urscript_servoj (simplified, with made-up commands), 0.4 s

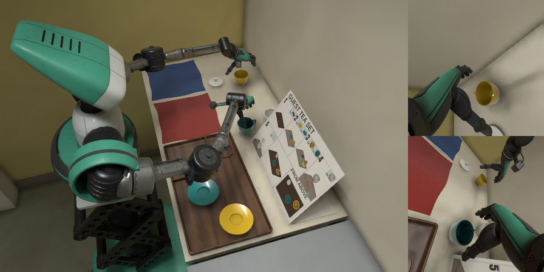R joints 75 -2 -79 58 61 -49 -15, 579 167 105, 25 -8 -97, 35 94 1, 96, tips 15 -12 123, 21 100 126, 4 102 125, -12 103 122, -28 102 104. L joints 70 43 -59 46 46 -53 12, 673 488 98, -5 25 -97, -98 -18 0, 96, tips 15 29 113, 21 -122 113, 4 -122 115, -13 -123 111, -29 -119 90. Torso joints 284. Base. Camera 193 -795 1142, 13 65 -75, 96 -26 -5
right: servoj([1.3125, -0.0306, -1.3738, 1.0087, 1.0698, -0.8625, -0.2544])
right: rq_move(0)
right: set_thumb([0.015, -0.012, 0.123])
right: set_index([0.021, 0.100, 0.126])
right: set_middle([0.004, 0.102, 0.125])
right: set_ring([-0.012, 0.103, 0.122])
right: set_little([-0.028, 0.102, 0.104])
left: servoj([1.2167, 0.7487, -1.0274, 0.8087, 0.7970, -0.9253, 0.2178])
left: rq_move(0)
left: set_thumb([0.015, 0.029, 0.113])
left: set_index([0.021, -0.122, 0.113])
left: set_middle([0.004, -0.122, 0.115])
left: set_ring([-0.013, -0.123, 0.111])
left: set_little([-0.029, -0.119, 0.090])
set_torso([0.284])
set_base([0.000, 0.000, 0.0000])

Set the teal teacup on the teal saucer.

right: servoj([1.3457, -0.0284, -1.4425, 0.9964, 1.1261, -0.8213, -0.2401])
right: rq_move(18)
right: set_thumb([0.015, -0.006, 0.125])
right: set_middle([0.004, 0.101, 0.125])
right: set_ring([-0.012, 0.102, 0.121])
left: servoj([1.2162, 0.7495, -1.0273, 0.8095, 0.7972, -0.9254, 0.2179])
left: set_little([-0.029, -0.119, 0.091])
set_base([0.000, 0.000, -0.0003])
